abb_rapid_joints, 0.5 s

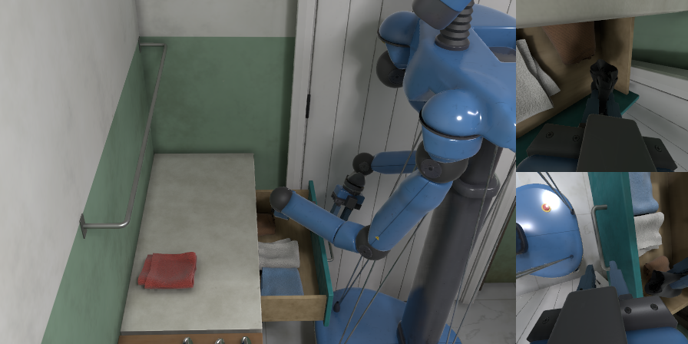R joints 11 -52 131 22 -62 -111, 203 -164 740, 36 27 -89, 93 -1 37, 28. L joints -42 13 79 38 -73 16, 364 -222 753, -17 -65 -74, -29 -68 67, 15. Torso joints 626. Base. Camera 543 1187 2014, -4 -79 -62, -100 4 2
T_ROB_R: MoveAbsJ [10.9,-51.7,130.6,22.3,-61.9,-111.0], vmax, fine, tool0;
T_ROB_R: g_MoveTo 28.4;
T_ROB_L: MoveAbsJ [-42.3,12.8,79.2,38.4,-73.2,16.1], vmax, fine, tool0;
T_ROB_L: g_MoveTo 15.1;
Set_torso [626.3];
Set_base [0.0,0.0,0.0];

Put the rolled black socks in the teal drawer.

T_ROB_R: MoveAbsJ [10.8,-51.7,130.6,22.3,-61.9,-111.0], vmax, fine, tool0;
T_ROB_L: MoveAbsJ [-44.3,24.5,49.7,50.2,-64.9,0.9], vmax, fine, tool0;
T_ROB_L: g_MoveTo 11.1;
Set_base [0.0,-0.1,0.0];
